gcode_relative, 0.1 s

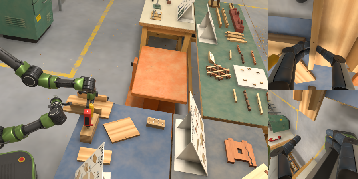R 465 -50 933, 8 65 -75, 6 -76 -65, 69, tips 0 -44 145, 12 42 146, -12 42 146. L 672 -19 854, -6 -10 -99, 45 89 -12, 9, tips 0 14 144, 12 -12 146, -12 -12 146. Base. Camera 427 -1297 2108, 30 71 -64, 95 -31 9

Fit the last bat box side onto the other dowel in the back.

T1 G91 G1 X0.0 Y0.0 Z0.0 A0.0 B0.0 C0.0 S69.5
T2 G91 G1 X-0.2 Y0.0 Z-1.1 A0.0 B0.0 C0.0 S0.0
